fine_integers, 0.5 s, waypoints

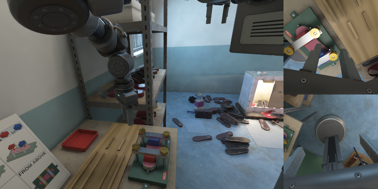R 378 -89 537, 0 0 -100, 0 -100 0, 110. L 300 470 197, 1 -1 -100, 100 1 1, 37. Base. Camera -138 632 488, 82 -43 -38, -48 -87 -6
37764,-8861,53654,-31416,12,12,11000,29995,46958,19659,22075,22216,-36,3687,0,0,0

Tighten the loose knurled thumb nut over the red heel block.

37702,-8829,53686,-31412,17,4,11000,30334,47017,19807,21865,22427,-40,3687,1,0,3
